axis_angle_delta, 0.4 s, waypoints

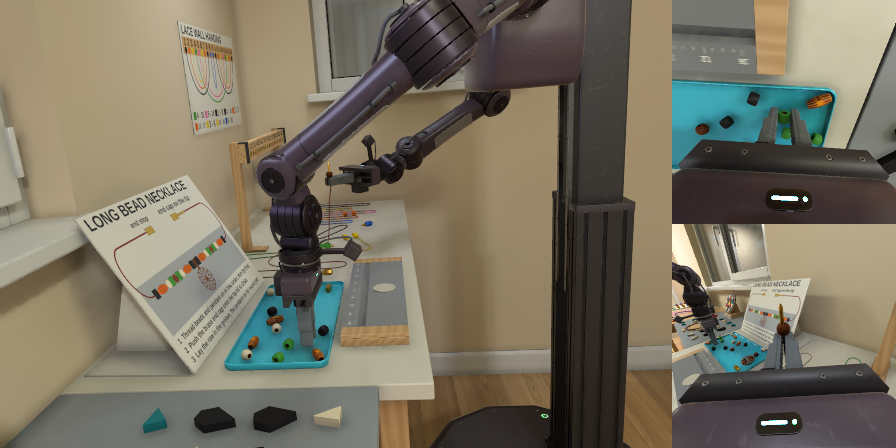R 457 -174 201, 71 71 0, 71 -71 0, 4. L 460 335 26, 0 0 -100, 3 100 0, 17. Base. Camera 305 1141 417, 11 -96 -24, -99 -9 -8

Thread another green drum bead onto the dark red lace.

right position: 0.0 0.0 0.0; gripper: 0.0
left position: -0.2 -5.9 4.6; rotation: -0.39 -0.85 -0.34 11.3; gripper: 1.0
base: 0.0 0.0 0.0
